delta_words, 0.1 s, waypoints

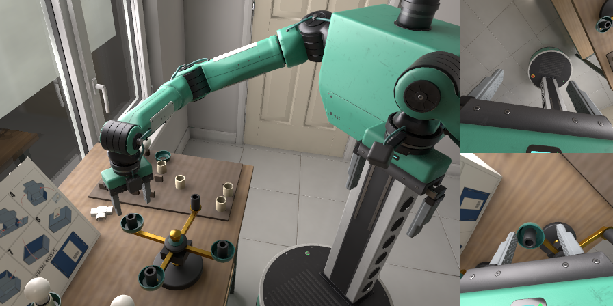R -226 667 654, -1 100 0, 80 0 60, 68. L 260 397 406, 0 100 0, -54 0 84, 110. Base. Camera 840, 2 60 80, 100 -4 0

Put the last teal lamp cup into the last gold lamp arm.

R right 1 up 8 away 79 tipaway 0 open 6 L up 1 away 1 tipaway 0 B500500500
